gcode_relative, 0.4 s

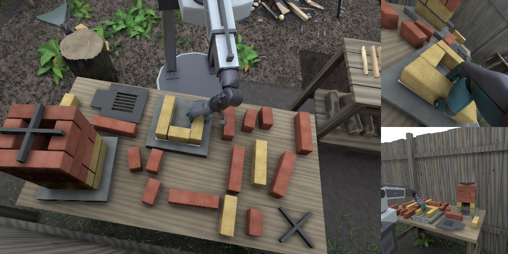R 615 -143 83, 1 0 -100, -32 -95 0, 44, tips 15 16 122, 20 75 123, 4 75 123, -13 75 119, -28 75 108. Base. Camera 1067 -298 990, -42 12 -90, 18 98 4

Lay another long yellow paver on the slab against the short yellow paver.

G91 G1 X-0.6 Y0.2 Z0.5 A0.0 B0.0 C0.0 S66.1
M100 (thumb) -7.3 -42.1 12.1
M100 (index) -1.5 34.1 2.2
M100 (middle) 1.2 25.3 3.6
M100 (ring) 1.8 20.7 1.1
M100 (little) 3.3 8.5 -1.7
